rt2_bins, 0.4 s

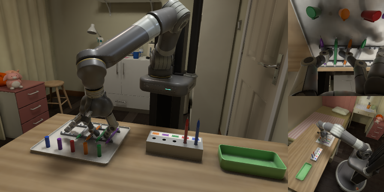R 613 -13 32, -22 -10 -97, 23 -97 4, 16, tips 0 -21 176, 30 125 157, 0 18 178, -30 125 157. Camera 1128 422 406, -85 -42 -32, -45 89 2

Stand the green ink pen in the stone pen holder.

0 128 128 127 128 128 128 238 128 132 127 128 128 128 128 124 127 128 128 128
